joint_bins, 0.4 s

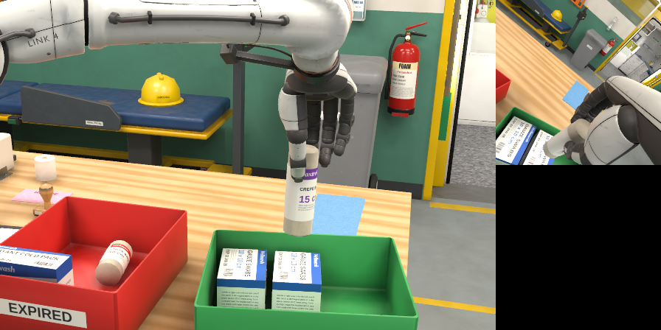R joints -31 31 61 15 86 -97, 562 476 273, -1 9 -100, -10 99 9, 32, tips 21 37 176, 29 90 177, 6 91 177, -18 86 172, -39 90 155. Torso joints 501. Camera 721 -496 615, -23 91 -34, 97 25 2

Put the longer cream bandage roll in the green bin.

152 160 80 116 163 105 31 128 128 128 128 128 128 128 128 128 128 128 128 128 128 128 128
